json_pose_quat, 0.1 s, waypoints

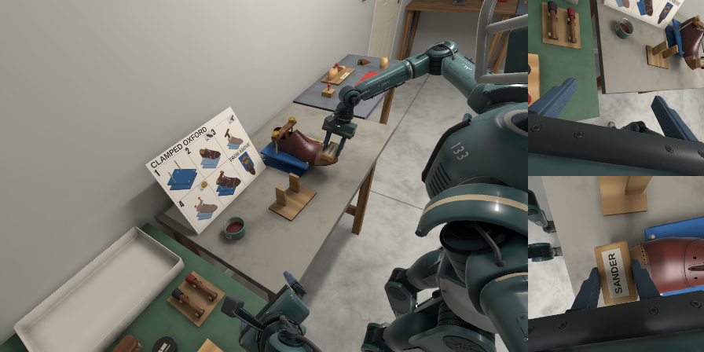R 486 -218 978, 11 29 -95, 99 3 12, 43. L 332 412 1077, 56 -48 -68, -29 -88 38, 110. Base. Camera 151 592 1634, 48 -57 -66, -81 -58 -9
{"right": {"position": [0.486, -0.218, 0.978], "rotation": [0.060, -0.683, -0.714, -0.144], "gripper": 0.043}, "left": {"position": [0.332, 0.412, 1.077], "rotation": [0.235, 0.914, -0.075, 0.323], "gripper": 0.110}, "base": [0.000, 0.000, 0.000]}

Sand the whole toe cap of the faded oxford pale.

{"right": {"position": [0.488, -0.239, 0.976], "rotation": [0.135, -0.677, -0.695, -0.202], "gripper": 0.033}}
